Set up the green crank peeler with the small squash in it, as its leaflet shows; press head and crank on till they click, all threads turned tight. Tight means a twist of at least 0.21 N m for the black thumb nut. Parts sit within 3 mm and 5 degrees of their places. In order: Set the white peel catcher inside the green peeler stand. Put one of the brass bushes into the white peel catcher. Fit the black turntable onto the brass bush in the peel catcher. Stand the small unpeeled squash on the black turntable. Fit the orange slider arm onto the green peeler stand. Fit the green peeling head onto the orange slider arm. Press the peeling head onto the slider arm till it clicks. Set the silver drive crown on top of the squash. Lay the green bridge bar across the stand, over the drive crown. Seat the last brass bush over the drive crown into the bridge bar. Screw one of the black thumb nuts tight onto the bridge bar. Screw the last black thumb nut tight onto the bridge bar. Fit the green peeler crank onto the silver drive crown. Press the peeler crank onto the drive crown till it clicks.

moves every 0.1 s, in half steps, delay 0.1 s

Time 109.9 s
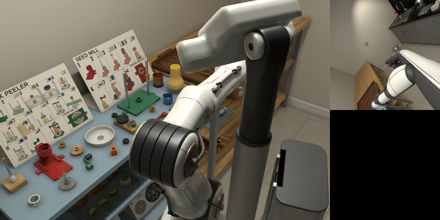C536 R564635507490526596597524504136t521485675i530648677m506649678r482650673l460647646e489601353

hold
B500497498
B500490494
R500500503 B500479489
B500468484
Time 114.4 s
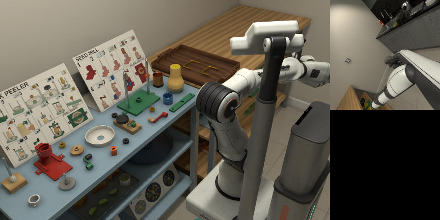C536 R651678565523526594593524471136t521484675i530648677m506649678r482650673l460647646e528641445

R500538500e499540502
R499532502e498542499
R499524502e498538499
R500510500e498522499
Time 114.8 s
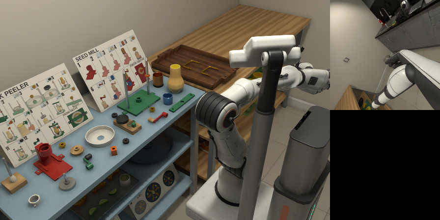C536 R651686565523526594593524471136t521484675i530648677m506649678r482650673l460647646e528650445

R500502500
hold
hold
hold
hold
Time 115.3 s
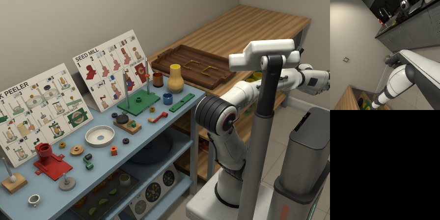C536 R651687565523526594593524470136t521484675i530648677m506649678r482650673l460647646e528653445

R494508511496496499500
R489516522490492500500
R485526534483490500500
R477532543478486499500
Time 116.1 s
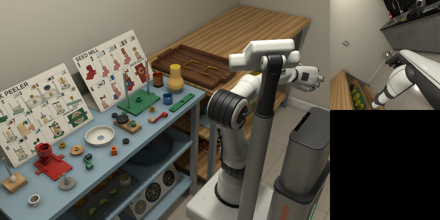C536 R641697578508548587597515483136t521484675i530648677m506649678r482650673l460647646e537649447

R441518551474472491500
R437516550477470490500
R436512545479470492500
R434510541479470492500
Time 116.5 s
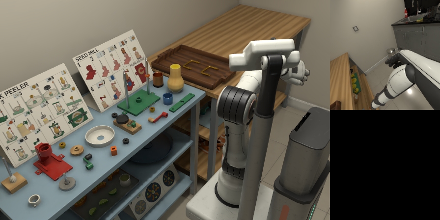C536 R628702589495563577600506501136t521484675i530648677m506649678r482650673l460647646e543647449

R431506538480470490500
R429506537481468488500
R428502533481468488500
R426500529481468488500
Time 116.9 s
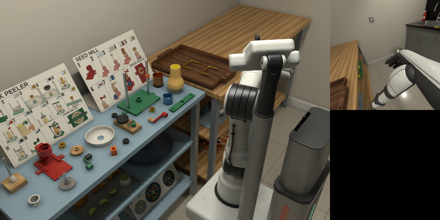C536 R613704596485576564597499523136t521484675i530649677m506649678r482650673l460647646e548646450

R425498526483468490500
R424498521484468491500
R424494518486466489500
R421492515487466488500
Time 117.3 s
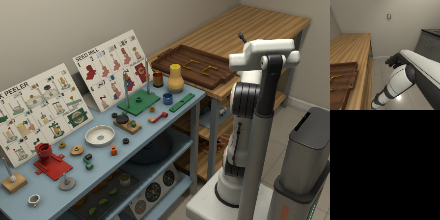C536 R596704600480585549589495545136t521484675i530648677m506649678r482650673l460647646e552645452

R422492511487466490500
R421490508487466490500
R422488504488466489500
R422486501490464490500
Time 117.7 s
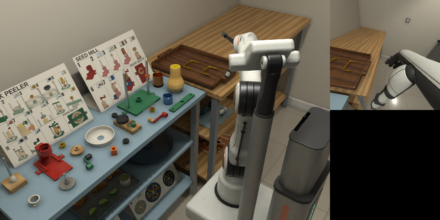C536 R579703602478591534574493567136t521484675i530649677m506649678r482650673l460647646e555644453

R422484497492464491500
R422482494493464490500
R422482491493464490500
R424482488493466490500
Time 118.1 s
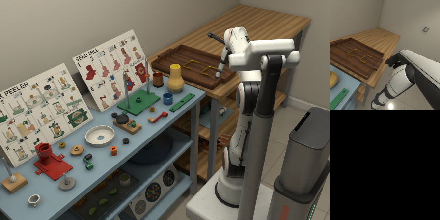C536 R562700601480595522553492584136t521484675i530649677m506649678r482650673l460647646e558644453

R426482485493466490500
R428480483494464491500
R427480480494464491500
R430478477494464491500
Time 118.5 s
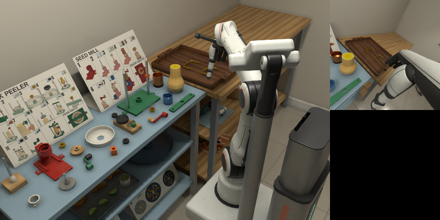C536 R546696597484598512529493596136t521484675i530649677m506649678r482650673l460647646e560644454

R430478473496464492500
R432476471496464492500
R433476469496464492500
R434476468498464493500
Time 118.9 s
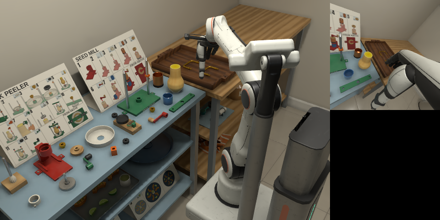C536 R531691591491599505501495600136t521484675i530649677m506649678r482650673l460647646e563644454

R438476466500464493500
R439474464500464493500
R441474463498464493500
R440474460499464492500
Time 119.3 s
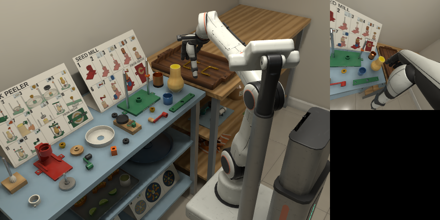C536 R518686583497600503474496596136t521484675i530649677m506649678r482650673l460647646e565644454

R444476458500464493500
R448474456502462494500
R449474454502462494500
R451474453501464496500
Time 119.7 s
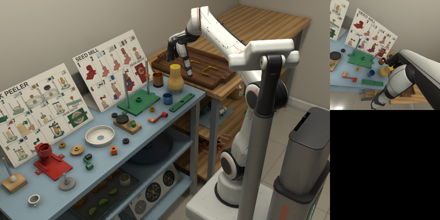C536 R506681574504600505447498585136t521484675i530649677m506649678r482650673l460647646e567644455

R453474452501464496500
R456472452504464495500
R457474450504466495500
R460474450502466497500
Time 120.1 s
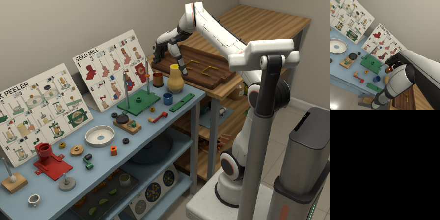C536 R496675564507599509426500567136t521484675i530649677m506649678r482650673l460647646e569644456

R469480462501472498500
R479486474501480498500
R491492488500490500500
hold
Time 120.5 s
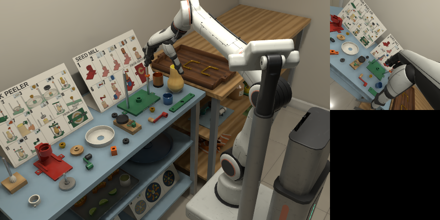C536 R490672556508599512415501552136t521484675i530649677m506649678r482650673l460647646e570644457

hold
hold
R501500498
Rr500498500
Ri502500500m501500500r500472500l501489505
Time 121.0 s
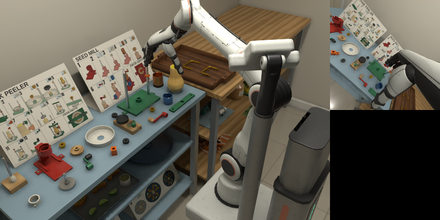C536 R490672556508599512415500552136t521484675i530649677m506649678r482650673l460647646e570644457

Ri503500500m502500500r501427480l505450508
Ri503500500m503500500r503413438l510415480
Rr503442426l509424439
Rr502481446l508463438
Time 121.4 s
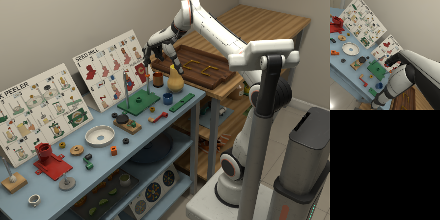C536 R490672556508599512415500552136t521484675i533648677m508649678r483575650l462592652e571644457

Rl501496463
Rr500501495l500501487
R499500502r500500497l501500494
R491508498500498500500l500500497
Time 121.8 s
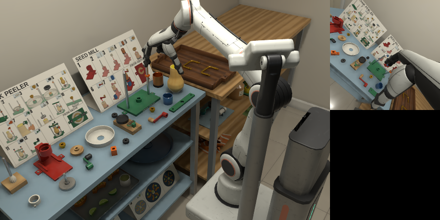C536 R490672556508599512415500552136t521484675i533648677m509649678r485557596l470556589e571644457

R478518493500496500500r500500499l500500498
R458534489500492500500
R439548484500488500500
R429556481500486500500
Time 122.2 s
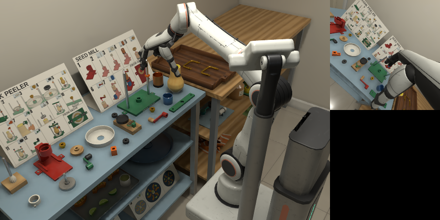C536 R484676555507599512413500549136t521484675i533648677m509649678r486557594l469555585e571644458

R421562478502484501500
R420564477500482503500
R420564477500482503500
R418564479500482503500
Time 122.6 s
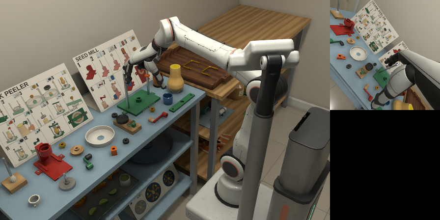C536 R468689550507599513408501538136t521484675i533648677m509649678r486557594l469555585e569643464

R418564479500484503500
R420564480499484502500
R421564478499484504500
R418564479499482504500
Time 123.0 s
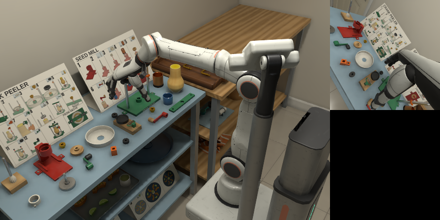C536 R447705545506599514403502525136t521484675i533648677m509649678r486557594l469555585e559642473

R420564477500482503500
R418564479500484503500
R421562478499484504500
R426558482499484504500
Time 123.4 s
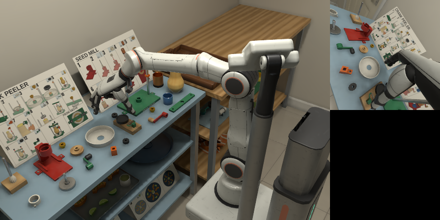C536 R431717541504599514401502514136t521484675i533648677m509649678r486557594l469555585e550643479

R435552483500486503500
R452538487500490503500
R470520493499494504500
R487506498
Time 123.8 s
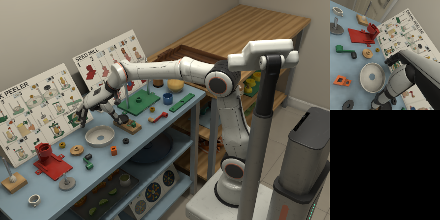C536 R417729537503599514400502504136t521484675i533648677m509649678r486557594l469555585e539645484

hold
hold
R504498501502500501500
hold
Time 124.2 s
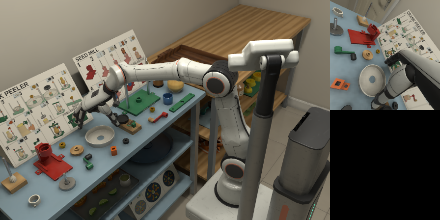C536 R415730537501599514400501502136t521484675i533648677m509649678r486557594l469555585e538645485

hold
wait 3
R504496501
hold
hold
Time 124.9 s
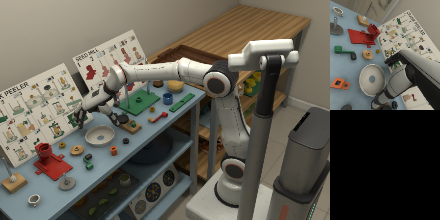C536 R415730537501599515400500502136t521484675i533648677m509649678r486557594l469555585e538645485

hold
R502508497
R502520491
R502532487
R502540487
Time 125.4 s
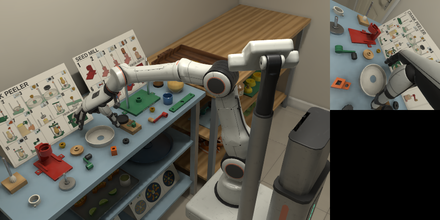C536 R415732536501599515400501502136t521484675i533648677m509649678r486557594l469555585e538645485

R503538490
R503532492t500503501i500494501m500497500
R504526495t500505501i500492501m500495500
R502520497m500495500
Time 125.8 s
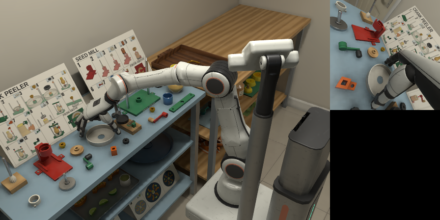C536 R416740534501599515400501502136t521485675i533647677m509649678r486557594l469555585e537646485

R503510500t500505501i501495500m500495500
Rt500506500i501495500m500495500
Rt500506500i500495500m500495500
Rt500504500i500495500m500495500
